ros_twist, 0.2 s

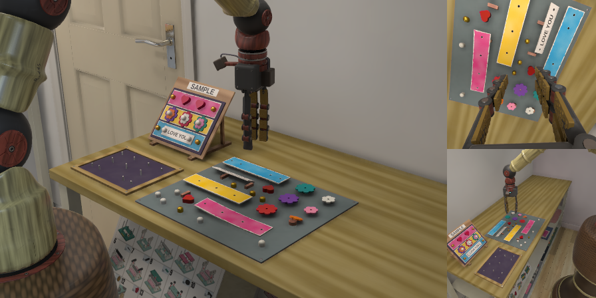R 590 349 149, -1 0 -100, 69 72 -1, 50. Base. Camera 83 -966 716, 29 87 -39, 95 -32 -3

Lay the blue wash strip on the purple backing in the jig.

twist: {linear: {x: 0.088, y: 0.174, z: -0.116}, angular: {x: 0.03, y: -0.02, z: -0.57}}
gripper: {position: 0.050}
cmd_vel: {linear: {x: 0.000, y: 0.000}, angular: {z: 0.00}}
